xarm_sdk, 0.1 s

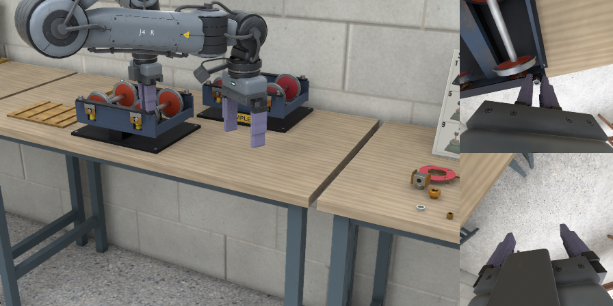R 160 -247 210, 0 0 -100, 0 -100 0, 94. L 159 243 132, 0 0 -100, 10 -99 0, 18. Base. Camera -439 -1191 638, 47 79 -39, 86 -52 0
right.set_servo_cartesian([159.8, -246.5, 210.3, -179.9, -0.1, -0.2])
right.set_gripper_position(850)
left.set_servo_cartesian([158.8, 242.9, 131.9, 179.9, 0.1, 6.0])
left.set_gripper_position(163)
base.move(0.0, 0.0, 0.0)

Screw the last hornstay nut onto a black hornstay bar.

right.set_servo_cartesian([159.9, -246.5, 210.6, -180.0, -0.1, -0.2])
left.set_servo_cartesian([158.7, 242.6, 131.9, 179.9, 0.1, 33.5])
